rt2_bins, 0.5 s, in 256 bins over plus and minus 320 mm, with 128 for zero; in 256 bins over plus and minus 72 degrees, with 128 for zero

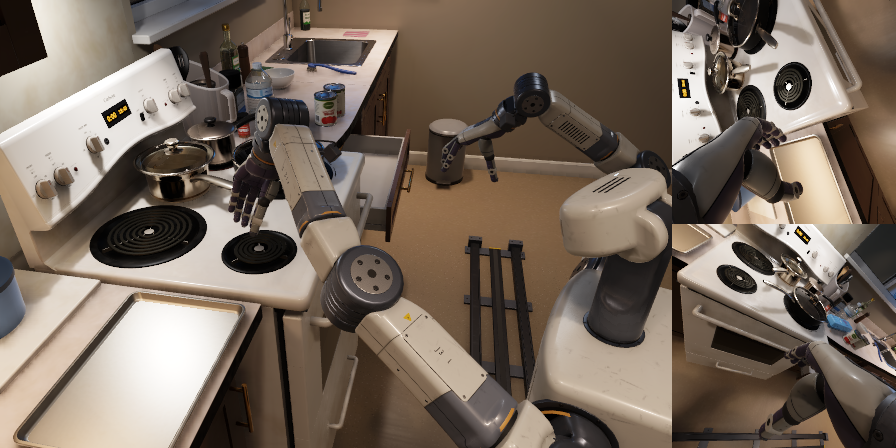R 401 -432 1099, 0 0 -100, 100 0 0, 96, tips 15 -12 123, 21 106 124, 4 106 125, -13 107 122, -28 104 102. L 665 38 1135, 5 53 -85, -65 66 38, 66, tips 15 -9 125, 21 -90 126, 4 -90 125, -12 -93 122, -27 -95 107. Base. Camera 100 686 1667, 43 -73 -53, -87 -50 -2

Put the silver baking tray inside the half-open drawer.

0 128 128 128 128 128 128 0 128 128 128 128 128 128 128 128 128 128 128 128 128 128 128 138 167 106 148 154 56 54 128 128 128 128 128 128 128 128 128 128 128 128 128 128 128 128 128 128
